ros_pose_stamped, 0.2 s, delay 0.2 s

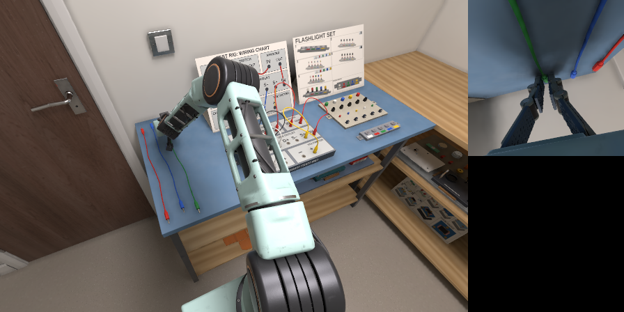R 817 65 22, 80 1 -60, -2 100 0, 10. Base. Camera -9 103 684, 61 -27 -75, -41 -91 0
pose: {position: {x: 0.8169, y: 0.0649, z: 0.0216}, orientation: {x: -0.009, y: 0.893, z: 0.003, w: 0.450}}
gripper: {position: 0.0105}
base: {forward: 0.0000, left: 0.0000, turn_left: 0.000}

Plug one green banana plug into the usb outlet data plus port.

pose: {position: {x: 0.8079, y: 0.0518, z: 0.0537}, orientation: {x: 0.035, y: 0.900, z: 0.006, w: 0.434}}
gripper: {position: 0.0005}
base: {forward: 0.0000, left: -0.0002, turn_left: 0.000}
